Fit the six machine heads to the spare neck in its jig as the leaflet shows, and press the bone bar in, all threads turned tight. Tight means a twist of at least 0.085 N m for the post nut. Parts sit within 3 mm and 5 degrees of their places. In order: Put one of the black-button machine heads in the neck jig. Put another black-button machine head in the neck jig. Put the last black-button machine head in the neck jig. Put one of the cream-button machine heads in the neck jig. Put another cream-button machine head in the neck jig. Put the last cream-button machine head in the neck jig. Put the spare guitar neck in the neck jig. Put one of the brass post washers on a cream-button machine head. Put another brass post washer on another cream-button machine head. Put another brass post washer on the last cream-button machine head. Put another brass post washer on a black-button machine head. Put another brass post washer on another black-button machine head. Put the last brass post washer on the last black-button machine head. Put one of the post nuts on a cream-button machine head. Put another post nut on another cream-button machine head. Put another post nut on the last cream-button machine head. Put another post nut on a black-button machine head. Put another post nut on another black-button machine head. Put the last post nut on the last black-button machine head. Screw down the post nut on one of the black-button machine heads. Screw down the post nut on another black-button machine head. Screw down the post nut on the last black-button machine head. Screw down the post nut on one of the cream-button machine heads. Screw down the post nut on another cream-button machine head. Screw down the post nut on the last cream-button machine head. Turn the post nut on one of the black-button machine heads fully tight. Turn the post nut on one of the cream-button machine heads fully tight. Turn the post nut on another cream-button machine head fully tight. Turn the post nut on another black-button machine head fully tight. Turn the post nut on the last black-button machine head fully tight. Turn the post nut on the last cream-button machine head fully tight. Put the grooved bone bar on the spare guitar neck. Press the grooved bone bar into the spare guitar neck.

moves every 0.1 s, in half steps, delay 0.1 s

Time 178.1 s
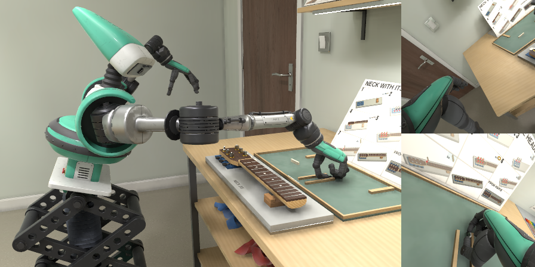C514 R599607509500600501600500491003t518533606i519558607m507544570r490540562l479539556e503549465 L484551633500600501404500473096t515512623i521394624m504394625r487393622l472396602e416548682

R500492500m500500497r500500497l500500498
R500486500m500500497l500500498
R500476500
R500466500m500501498r500501498l500501499
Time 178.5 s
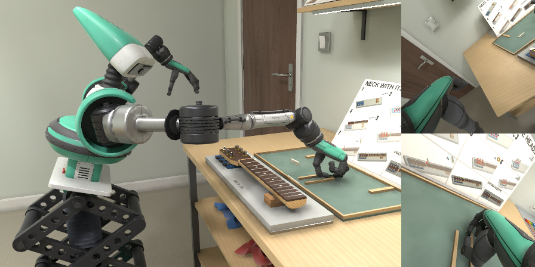C514 R599604509500600501600500491003t518533606i518558608m507544566r490540559l479539554e503548465 L484551633500600501404500473096t515512623i521394624m504394625r487393622l472396602e416548682

R493448505500502500500e496476499
R479424513e491468493
R455416528500504500500r499501499l500501499e486464488
R427432543500508500500
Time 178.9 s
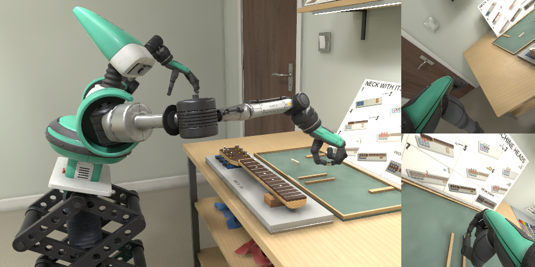C514 R595591512500600501599500489003t518533606i518558608m507545565r490541558l479541553e501543463 L484551632500600501404500473096t515512623i521394624m504394625r487393622l472396602e416548682

R404456556500510500500
R387482567500510502500
R382496571500512502500
R378500574500512502500e498482502
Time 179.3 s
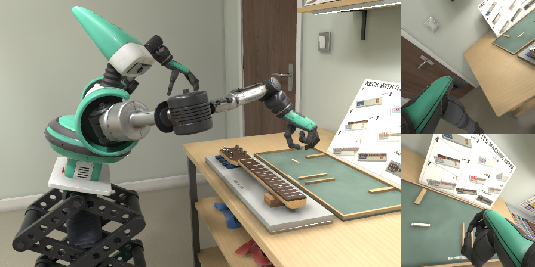C514 R577586522501600501599499483003t518533606i518558608m507545565r490542557l478541552e498541460 L484551632500600501404500473096t515512623i521394624m504394625r487393622l472396602e415547682

R378500574498512502500
R376500574498512502500
R378502574500512502500
R378500574500512502500e524478547
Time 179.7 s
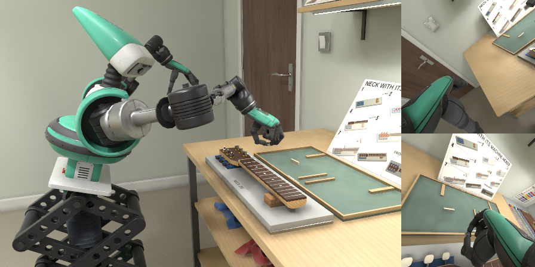C514 R550586539502600501596499474003t518533606i518558608m507545565r490542557l478541552e500537464 L484551633500600501404500473096t515512623i521394624m504394625r487393622l472396602e415548682

R380500571500510504500e528474559
R386500569500510502500e527472569 Le494496503
R403506559500510502500e523476568
R427510545e519488558
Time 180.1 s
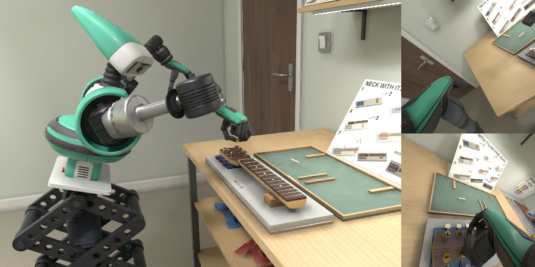C514 R531586551501600501595499467003t518533606i518558608m507545565r490542557l478541552e503533472 L484551632500600501404500473096t515512623i521394624m504394625r487393622l472396602e415547682

R455512528500504502500
R475520513
R492518503
R498510502500500502500
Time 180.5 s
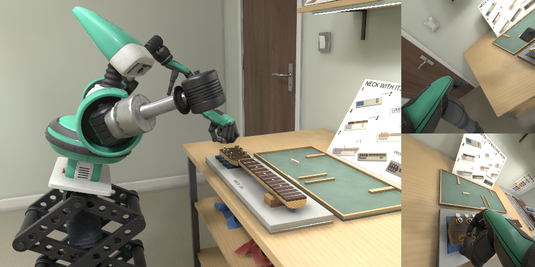C514 R523589556501600501594500465003t518533606i518558608m507545565r490542557l478541552e506531481 L484551633500600501404500473096t515512623i521394624m504394625r487393622l472396602e415547682

R500504500
hold
hold
R498502500
R498504502
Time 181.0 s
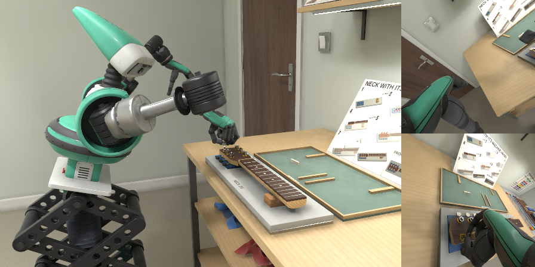C514 R523590556500600501594500465003t518533606i518558608m507545565r490542557l478541552e507532481 L484551632500600501404500473096t515512623i521394624m504394625r487393622l472396602e415547682

R500506502
R500508502
R500508500
R500508500
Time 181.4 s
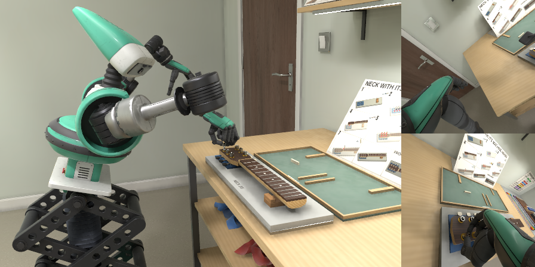C514 R522591557500600501594500465003t518533606i518558608m507545565r490542557l478541552e507533481 L484551633500600501404500473096t515512623i521394624m504394625r487393622l472396602e415547682

R500508498
R500508500
R500506500
R500506500t500501499
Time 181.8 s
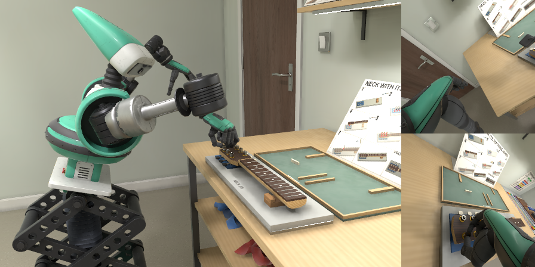C514 R523593557500600501594500465003t518533606i518558608m507545565r490542557l478541552e507534481 L484551633500600501404500473096t515512623i521394624m504394625r487393622l472396602e415547682

Rt500501500i500499500
R498504500t500499500i500501500
Rt500498500
Rt500498500i500502500
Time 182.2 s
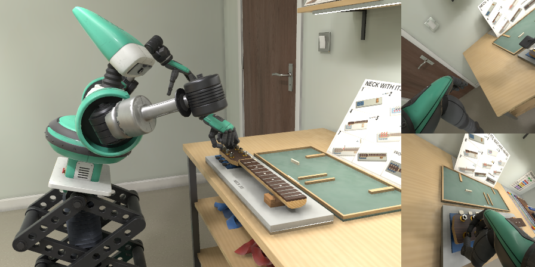C514 R523594557500600501594500465004t518533607i518559608m507545565r490542557l478541552e507534482 L484551633500600501404500473096t515512623i521394624m504394625r487393622l472396602e415547682

Rt500497500i500502500
Ri500503500
Rt500499500i499503500m500499503r500500502l500500502
Rm500499505r500500504l500499504
